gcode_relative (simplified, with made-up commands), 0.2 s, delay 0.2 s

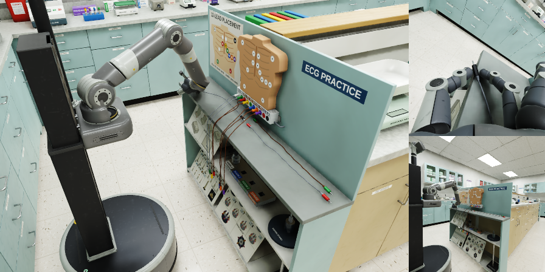R 600 473 782, 0 89 -46, 88 22 42, 14, tips 0 -22 175, 30 123 158, 0 16 176, -30 123 158. Base. Camera 4 -1159 1580, 33 76 -56, 91 -42 -2

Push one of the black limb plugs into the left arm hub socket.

G91 G1 X-0.3 Y-0.5 Z-0.1 A0.0 B0.0 C0.0 S21.2
